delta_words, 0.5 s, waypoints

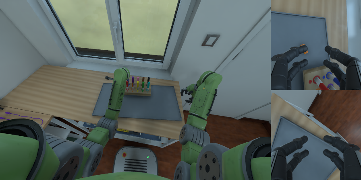R 393 599 389, 1 98 21, 44 19 -88, 34, tips 19 -25 147, 18 25 147, -18 25 147, -18 -25 147. L -167 598 506, -35 85 40, 18 -36 92, 37, tips 19 27 147, 18 -26 147, -18 -26 147, -18 26 147. Base. Camera 736, 0 80 60, 100 0 0

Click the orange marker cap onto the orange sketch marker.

R left 1 close 1t500500500i500500500m500500500r500500500 L left 30 down 58 near 4 tipnear 18 ccw 21 tipright 24 open 1t499500501i500500500m500500501r500500500 B500500500
